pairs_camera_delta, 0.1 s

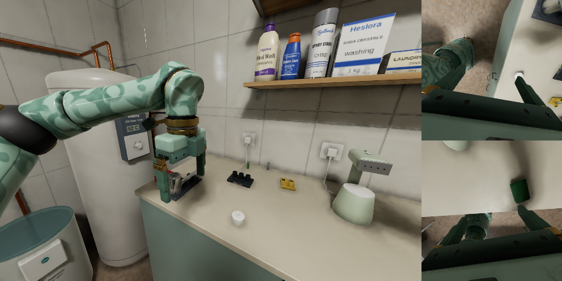R 491 127 216, 0 96 28, 93 11 -36, 110. L -59 97 333, 0 96 29, 53 -24 81, 110. Base. Head 22 16. Camera 408, 0 -96 -28

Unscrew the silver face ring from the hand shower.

R: position x=+0 y=+0 z=-1 | L: position x=+0 y=+0 z=-1 | base forward=+22 left=+50 turn_left=-1.3
